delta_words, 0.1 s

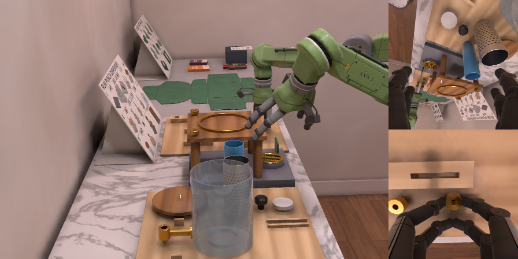R 216 670 1805, -1 100 0, 0 0 100, 19, tips 18 -16 146, 18 19 146, -18 4 141, -18 -6 142. L 187 455 1232, -24 82 52, -91 0 -42, 126, tips 18 74 146, 18 -74 147, -18 -74 147, -18 74 146. Base. Camera 697, -1 35 94, 100 4 0

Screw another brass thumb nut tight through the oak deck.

R up 5 close 15t500518493i500474488m500487494r500513494 L right 0t500499501i500500500m500500500r500500500 B500500500
